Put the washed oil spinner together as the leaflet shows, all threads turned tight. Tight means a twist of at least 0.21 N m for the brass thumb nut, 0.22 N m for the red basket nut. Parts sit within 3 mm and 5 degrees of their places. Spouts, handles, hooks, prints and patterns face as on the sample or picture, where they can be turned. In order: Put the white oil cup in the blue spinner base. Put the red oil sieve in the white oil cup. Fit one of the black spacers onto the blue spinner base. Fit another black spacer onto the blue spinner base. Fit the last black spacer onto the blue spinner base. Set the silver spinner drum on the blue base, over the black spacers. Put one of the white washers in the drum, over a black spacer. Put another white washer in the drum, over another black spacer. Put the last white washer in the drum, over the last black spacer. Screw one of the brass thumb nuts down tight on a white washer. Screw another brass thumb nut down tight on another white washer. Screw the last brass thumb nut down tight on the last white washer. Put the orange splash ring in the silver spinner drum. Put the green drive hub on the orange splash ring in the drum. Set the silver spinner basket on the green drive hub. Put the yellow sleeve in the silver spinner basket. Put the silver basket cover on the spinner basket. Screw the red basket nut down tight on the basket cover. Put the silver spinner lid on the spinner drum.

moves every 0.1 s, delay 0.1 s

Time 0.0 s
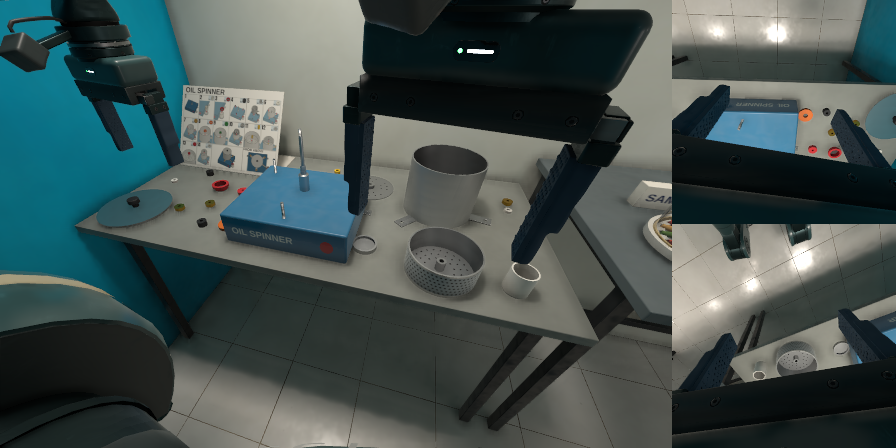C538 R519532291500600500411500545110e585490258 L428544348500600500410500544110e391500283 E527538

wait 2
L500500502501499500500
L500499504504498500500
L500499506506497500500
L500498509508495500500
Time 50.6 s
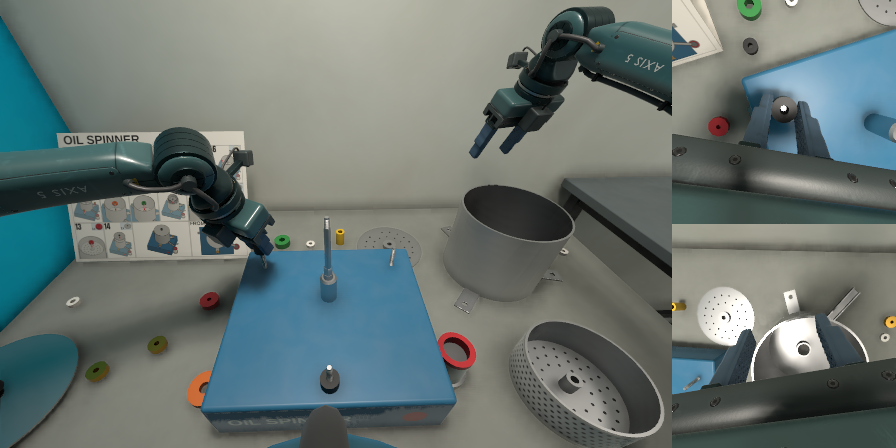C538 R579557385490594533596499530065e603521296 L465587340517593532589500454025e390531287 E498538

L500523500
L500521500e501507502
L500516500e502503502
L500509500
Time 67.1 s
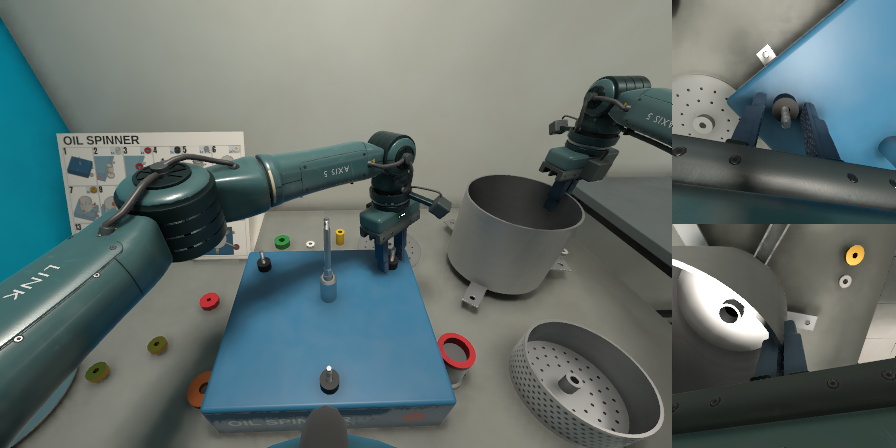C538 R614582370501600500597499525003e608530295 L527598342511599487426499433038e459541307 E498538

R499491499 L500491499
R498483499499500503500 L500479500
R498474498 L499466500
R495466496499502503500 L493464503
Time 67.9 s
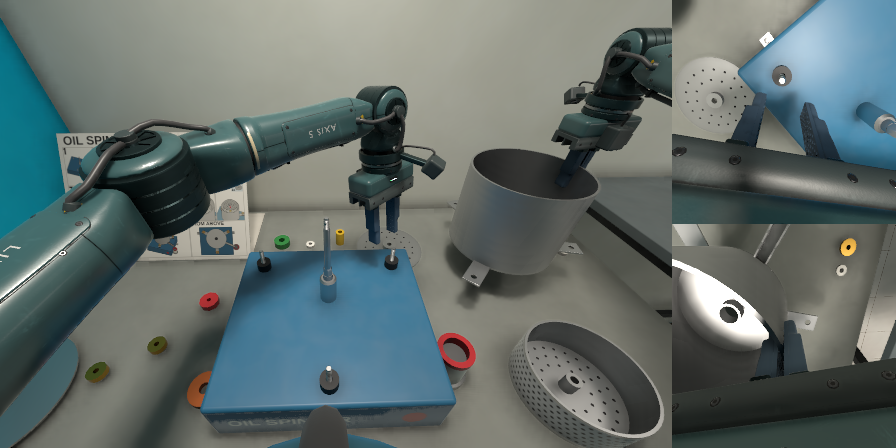C538 R608563366500600501599500517003e609521291 L517582348511599487426499433038e452533308 E498538

R459471474499514503500e510486484 L454507526
R458471474499515503500e506485487 L453507525
R457471473499515503500 L451507522
R457471474500515504500 L449507518
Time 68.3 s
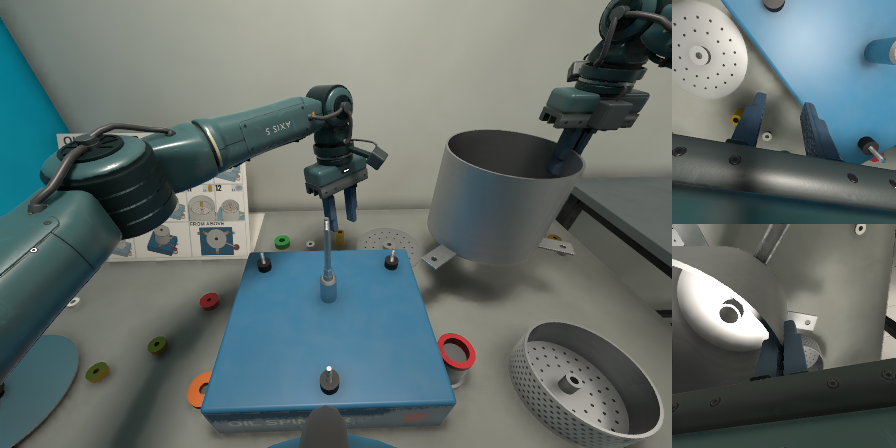C538 R594553357501600500600499498003e612517287 L500585357511598486426499433038e445534308 E498538

R457471474500515504500 L448507514
R457470475500515503500 L448507509
R457471475500515503500e493482497 L448507504
R457471475501515503500e490475494 L447507500
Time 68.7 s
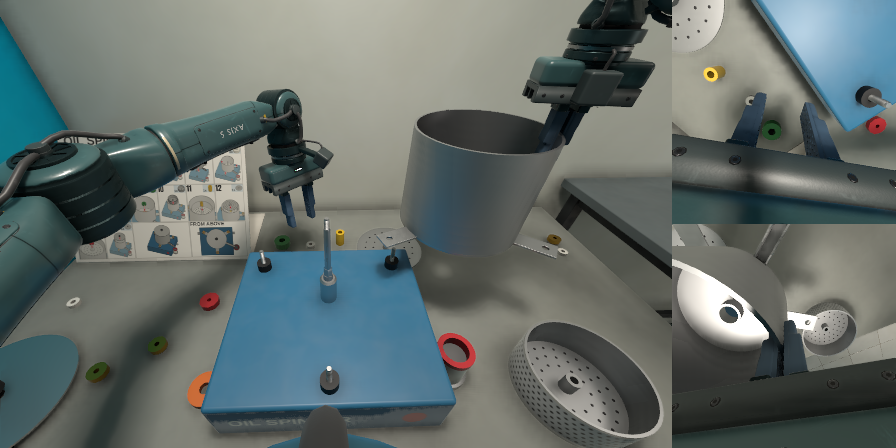C538 R574541344501600499597499474003e610510284 L476589363511598486426499433038e428537307 E498538

R458471475501515503500e489475493 L447506495
R458471475501515503500 L447506492
R458471475501515503500 L447506490
R458471475502515503500 L450506490
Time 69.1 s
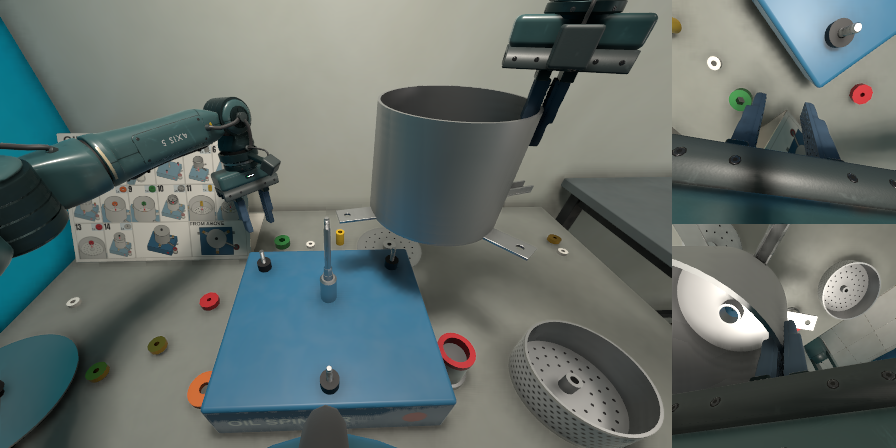C538 R560532335500600498589499455003e606502283 L457591361511598486426499433038e415538303 E498538

R458471475502515503500 L454506490
R458471475502514503500 L465508493
R459471475502514503500 L480510496
R459471476502515502500e473474492 L492508498
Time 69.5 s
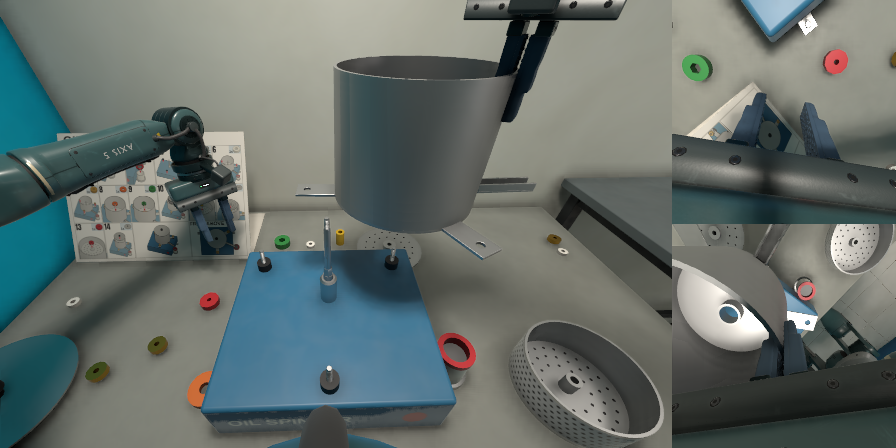C538 R542521324500600498578499437003e598493282 L438594357511598486426499433038e402539296 E498538

R459471476502515502500 L498504499
R459472475502515502500
R460472475502515502500
R461477476502515502500
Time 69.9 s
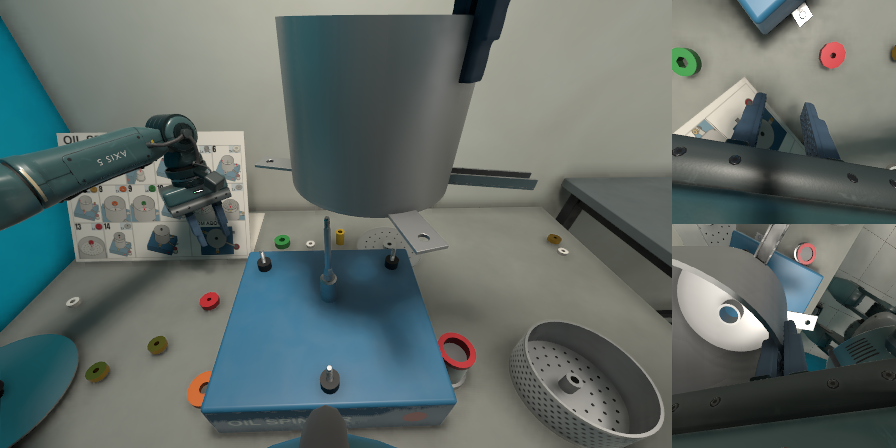C538 R525510313500600498562498422003e586483279 L436596357511598486426499433038e400540295 E498538

R462486478503513502500
R470500483503510502500
R483516490503506502500
R495527497
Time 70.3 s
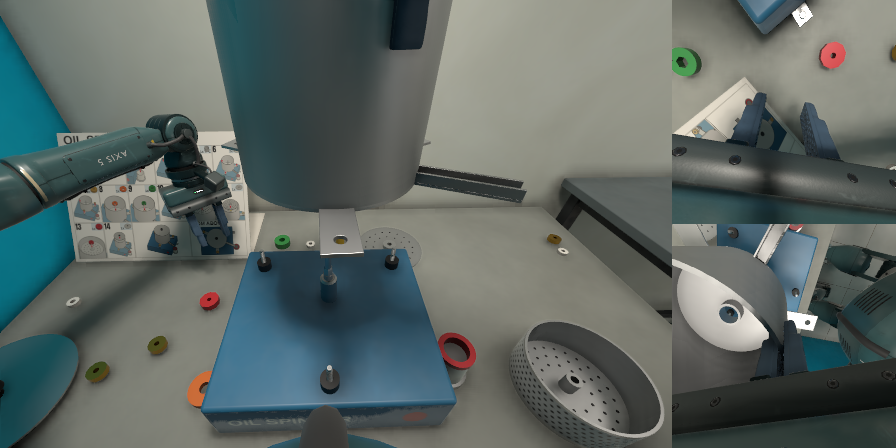C538 R510505303499600498546499411003e575476276 L436596357511598486426499433038e401540295 E498538

R501530501502501501500
R500528501
R500527500
R500527501e504501501
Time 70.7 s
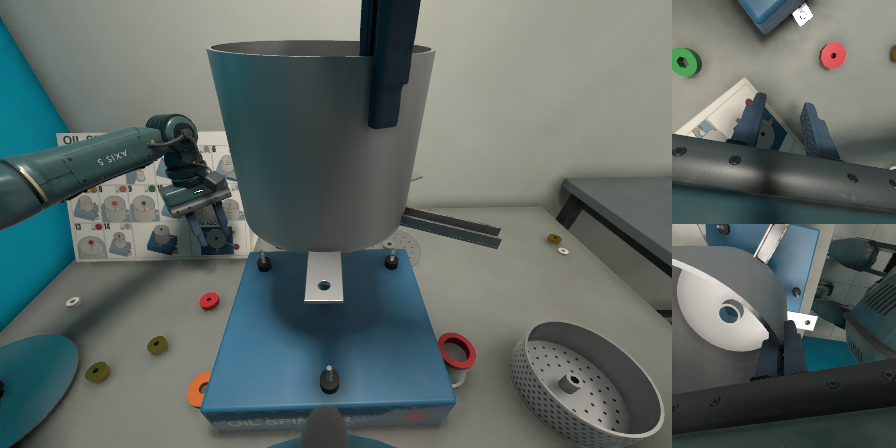C538 R509518302499600498543498410003e578479278 L436596357511598486426499433038e400540295 E498538

R501526501e503501501
R500525500e502502503
R500526500e502504504
R500526501e501504505
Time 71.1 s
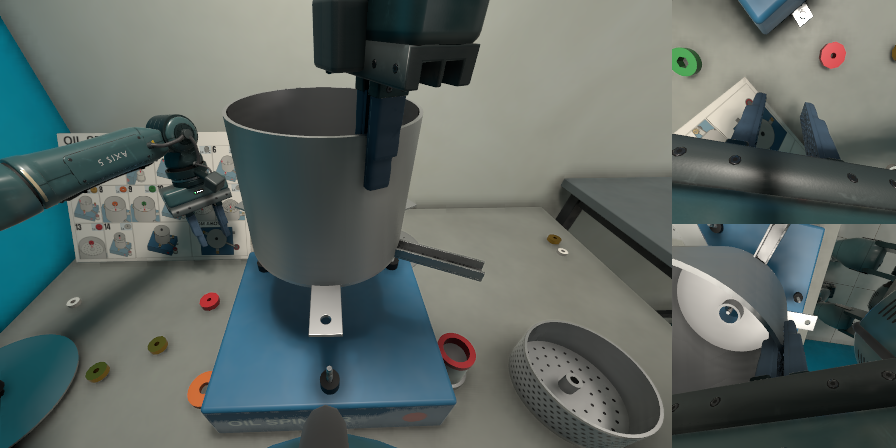C538 R509531302499600498543498410003e580480280 L436596357511598486426499433038e401540295 E498538

R500524500e500505505
R500519500e499504504
R500513500e499502502
R500505501e499500500
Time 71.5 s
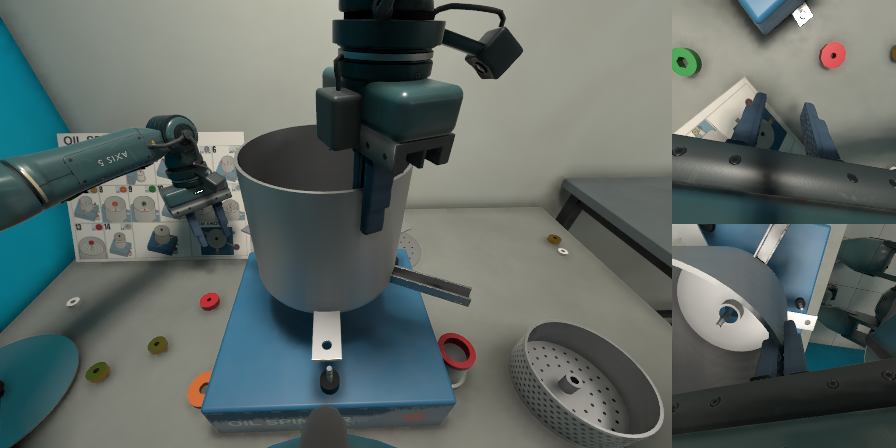C538 R509542302499600497543498410003e580483283 L436596357511598486426499433038e400540295 E498538

Re499499499
R500497500
R500496500504500501500
hold
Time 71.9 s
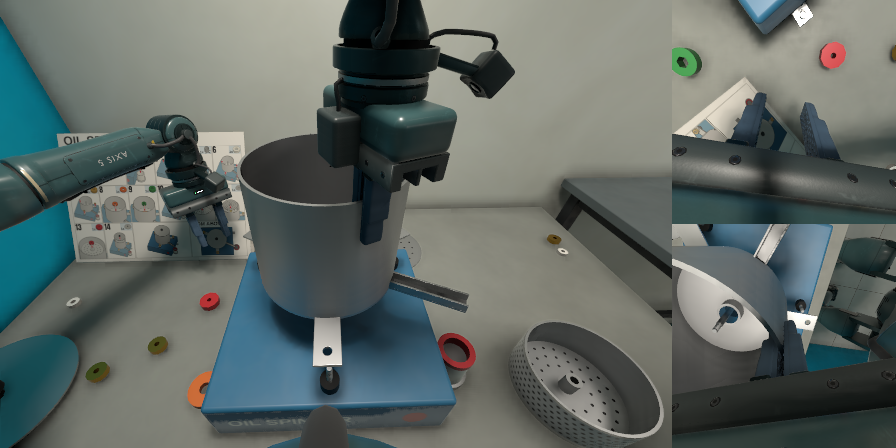C538 R509544302499600498543498410003e581483283 L436596357511598486426499433038e400540295 E498538

R499497501504500501500
R499497500504500501500
hold
hold
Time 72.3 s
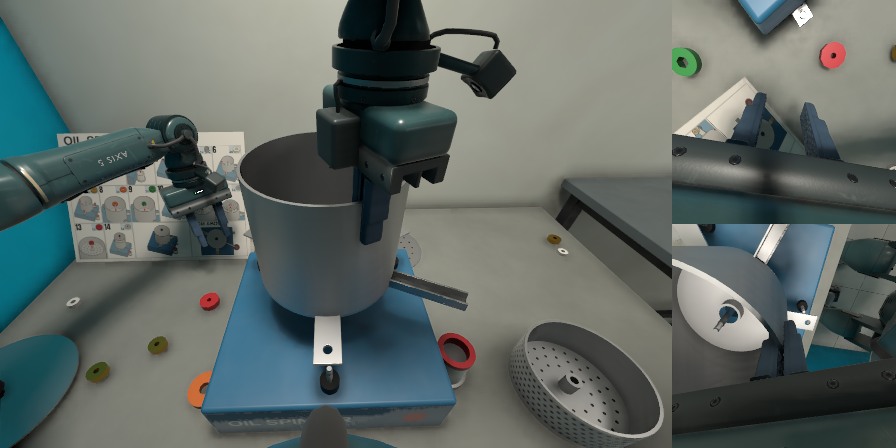C538 R509544302500600499543500410003e580483283 L436597357511598486426499433038e400540295 E498538

R500497501503499501500
R500498501
R500502501503500501500
R500508500
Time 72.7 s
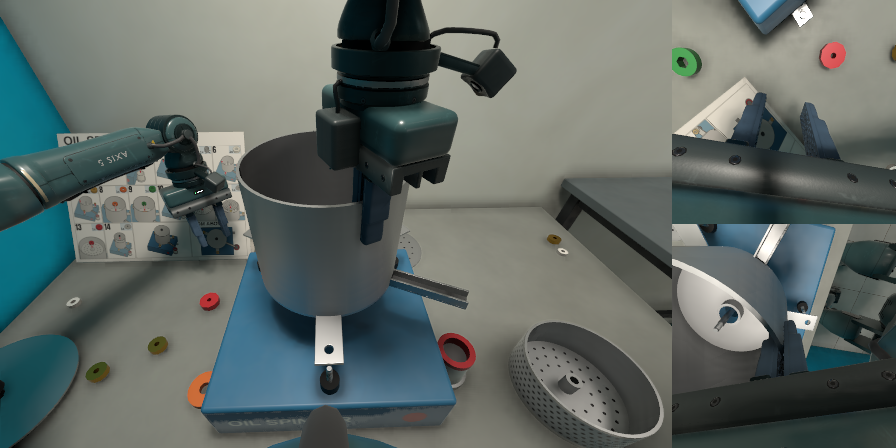C538 R509544303500600500544500410003e580483282 L436596357511598486426499433038e400540295 E498538

R500513500503500501500
R500514501
R499513501
R499510500
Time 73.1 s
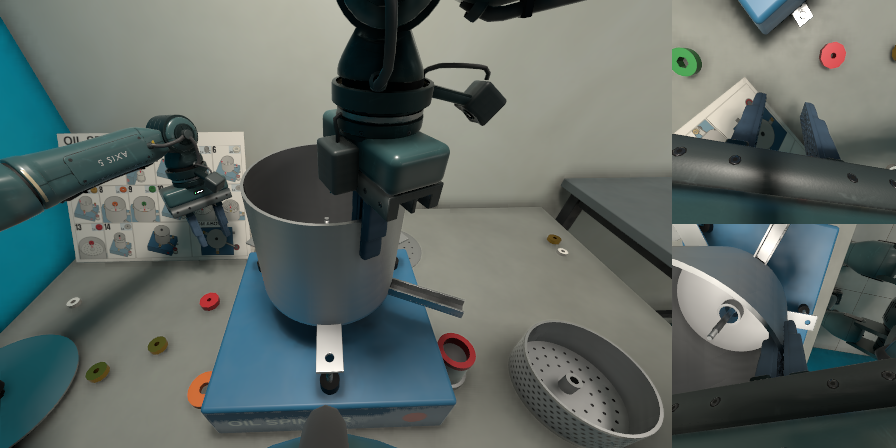C538 R509551303500600500544500410003e580484285 L436596357511598486426499433038e400540295 E498538

R500505500
R500499500
hold
hold
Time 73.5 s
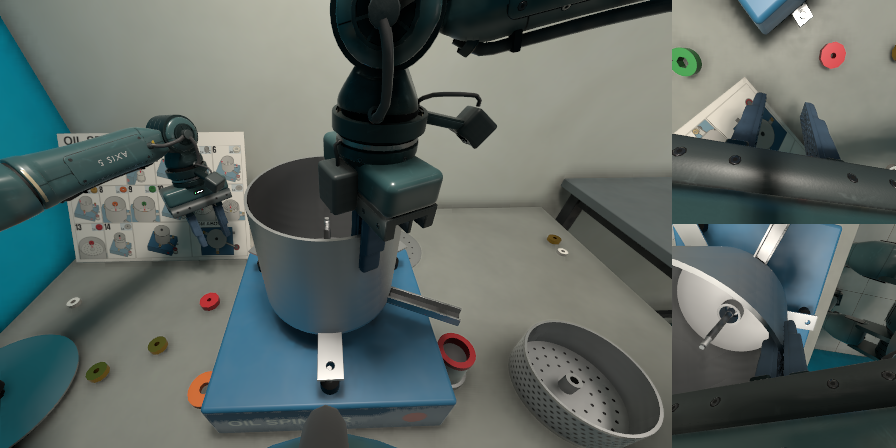C538 R509554303500600500544500410003e580485285 L436596357511598486426499433038e400540295 E498538

hold
hold
R499496501
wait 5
R499499501
R499501501
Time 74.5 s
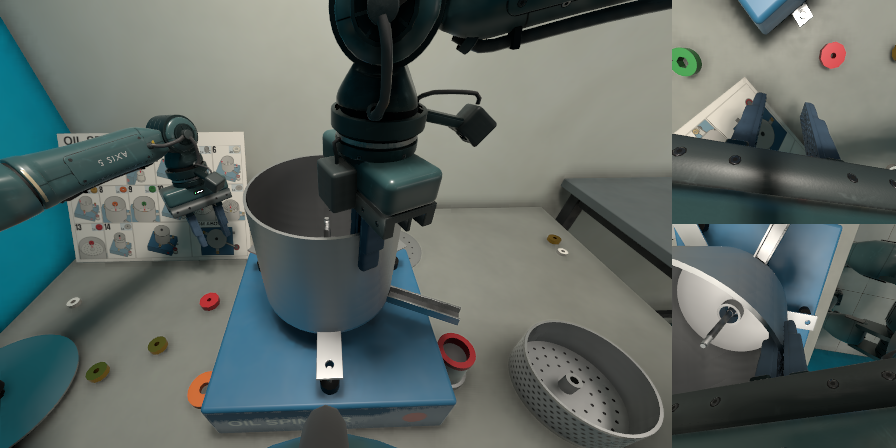C538 R509554303500600500544500410003e580485285 L436596357511598486426499433038e400540295 E498538

R500502501
R500502501
R500503500
R500503500
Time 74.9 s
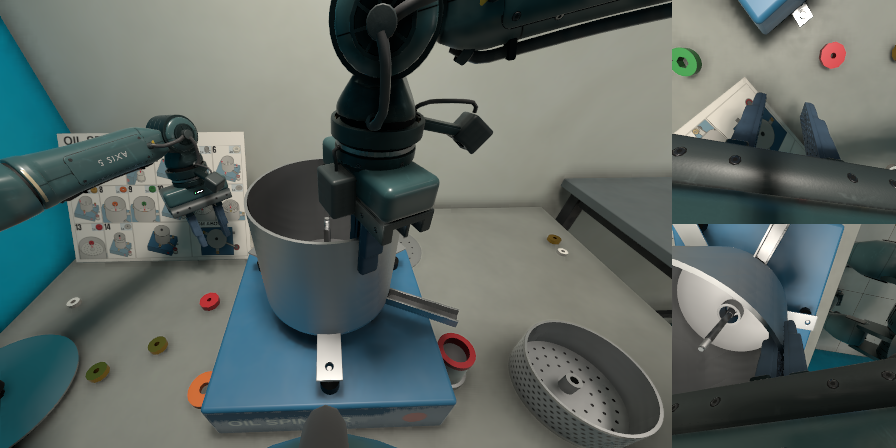C538 R509556303500600500544500410003e579485286 L436596357511598486426499433038e400540295 E498538

R500503500
R499503501
R499503501
R500502501
